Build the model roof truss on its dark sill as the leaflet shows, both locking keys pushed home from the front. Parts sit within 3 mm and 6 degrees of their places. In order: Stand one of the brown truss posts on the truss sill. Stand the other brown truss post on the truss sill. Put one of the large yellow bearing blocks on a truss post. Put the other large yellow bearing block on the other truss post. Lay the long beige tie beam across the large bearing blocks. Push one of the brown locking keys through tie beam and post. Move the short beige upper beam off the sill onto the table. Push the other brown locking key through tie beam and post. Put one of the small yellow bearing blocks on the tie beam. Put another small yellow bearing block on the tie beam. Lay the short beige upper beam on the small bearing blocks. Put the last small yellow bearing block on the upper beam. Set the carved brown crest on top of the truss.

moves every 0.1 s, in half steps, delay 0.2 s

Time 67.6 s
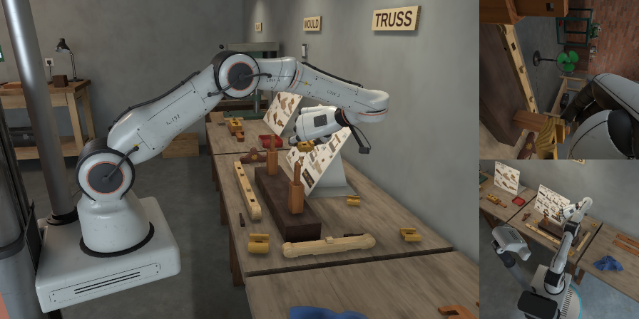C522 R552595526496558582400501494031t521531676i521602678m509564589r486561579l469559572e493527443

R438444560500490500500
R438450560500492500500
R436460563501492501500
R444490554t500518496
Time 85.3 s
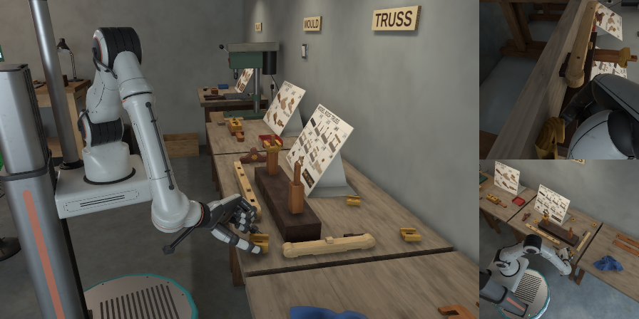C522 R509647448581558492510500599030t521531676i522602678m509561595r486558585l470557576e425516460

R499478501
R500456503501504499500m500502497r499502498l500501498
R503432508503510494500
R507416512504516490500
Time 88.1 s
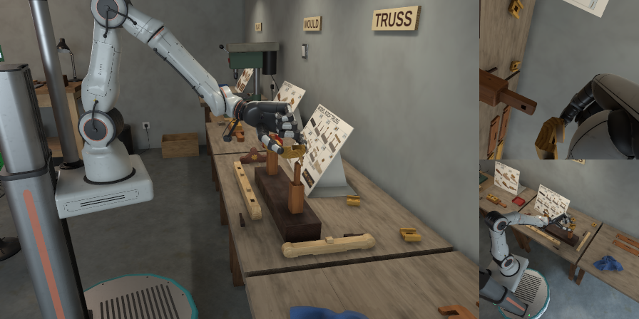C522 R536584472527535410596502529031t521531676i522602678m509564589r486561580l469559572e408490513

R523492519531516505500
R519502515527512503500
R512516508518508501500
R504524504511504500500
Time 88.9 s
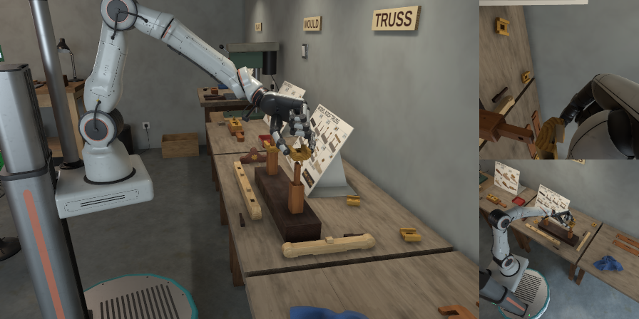C522 R541588478512558420599500515031t521531676i522602678m509564589r486561580l469559572e413492514

hold
R499498499
R497498497
hold
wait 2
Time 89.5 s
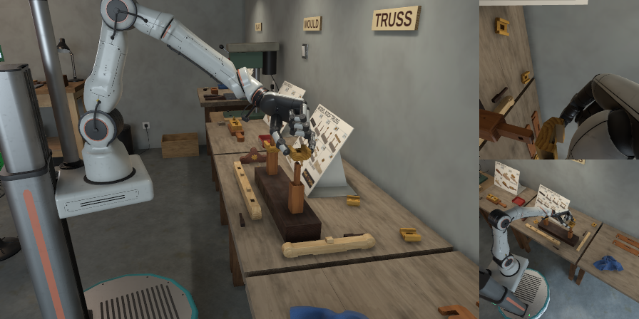C522 R541588478512558420599500515031t521531676i522602678m509564589r486561580l469559572e413492514

R497504500
R497508500501502499500
R497512500
R499510499500500497500
R499508499
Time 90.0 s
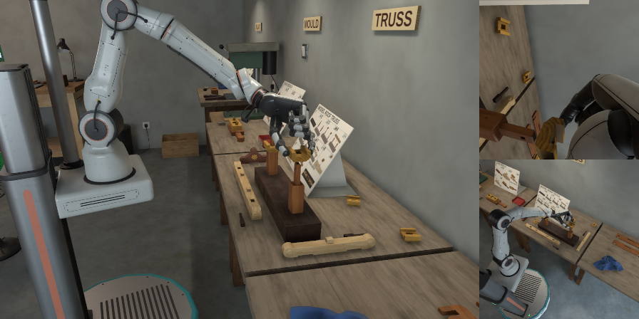C522 R541589478512559420599500515031t521531676i522602678m509564589r486561580l469559572e413492514

R497506500
R497506500
R497506500
R499506499
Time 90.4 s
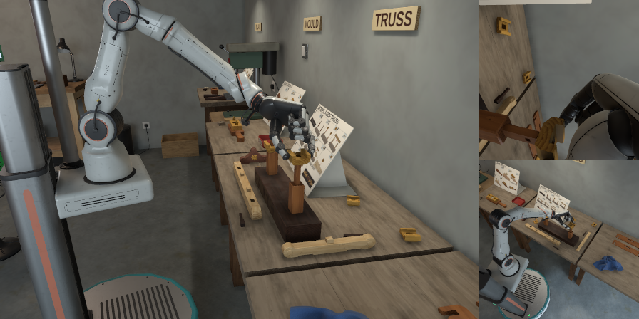C522 R541591478513559420599498515031t521531676i522602678m509564589r486561580l469559572e415493514

R499506499
hold
hold
hold
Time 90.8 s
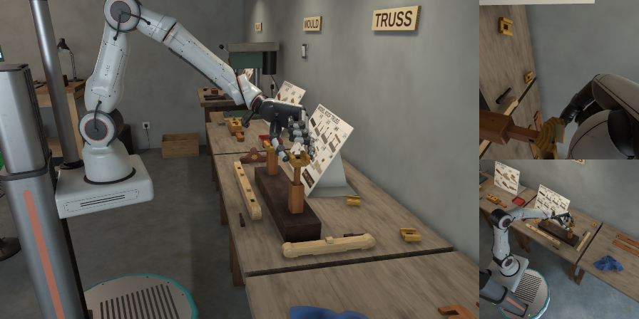C522 R541593477513559420599498515031t521531676i522602678m509564589r486561580l469559572e415493514

R497512500
R497526500
R497534500
R500534500
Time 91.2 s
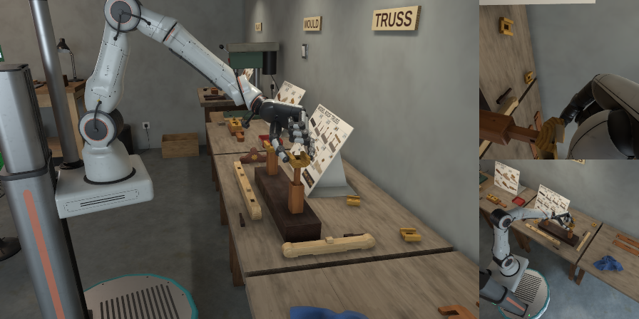C522 R541595477513559420599499515031t521531676i522602678m509564589r486561580l469559572e417493514

R499534499
R497530500
R497526500
R499520501
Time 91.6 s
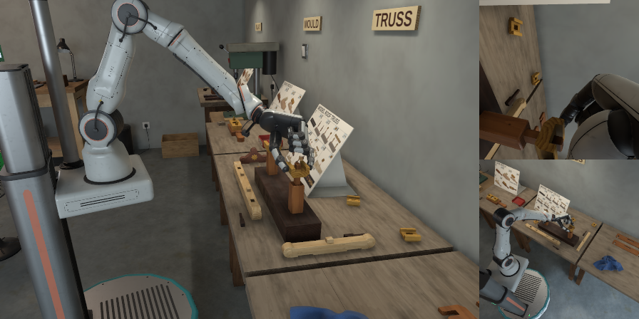C522 R541603477513558420599499515031t521531676i522602678m509564589r486561580l469559572e422495514

R499514499
R497510500
R497506500
R497504500
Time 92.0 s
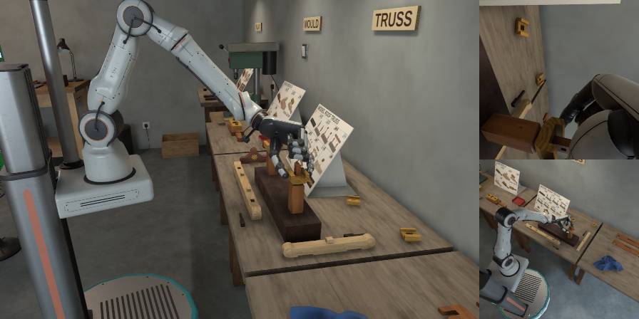C522 R541607477513558420599499515031t521531676i522602678m509564589r486561580l469559572e424496515

Rt502519496
R499500499
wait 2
Rt502514498i501487498
Rt501505499i500496499
Rt500499500i500501500
Rt500499500
Rt500498500i500501500
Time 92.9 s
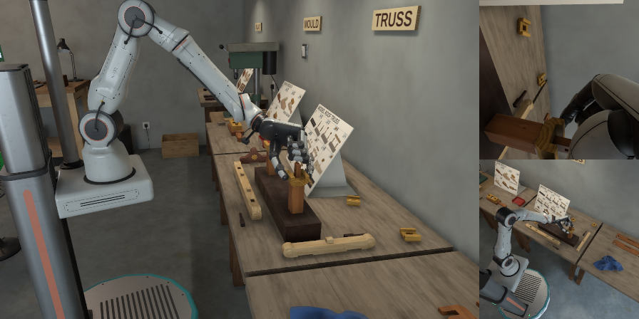C522 R541608478513558420599499515034t520529676i521604678m509564589r486561580l469559572e424497515

Rt500498500i500502500
Rt500494500i500506500m500499503r500499502l500499502
Rt501491500i500509500m500499508r500500505
Rt501493500i500506500m500499508r500499506l501497507
Ri500503500m500500509r500499504l501499504
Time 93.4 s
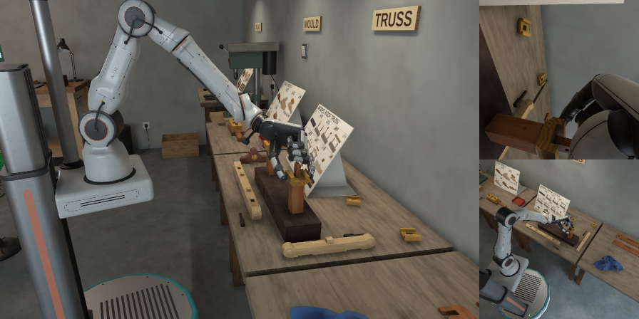C522 R541608477513559420599499515043t521523677i521610678m509563592r486561582l468558574e424497515

Rm500499508r500496506l502497505
Rm500499507r500498506l501498504
Rr500498505
Rr500500503l500500502
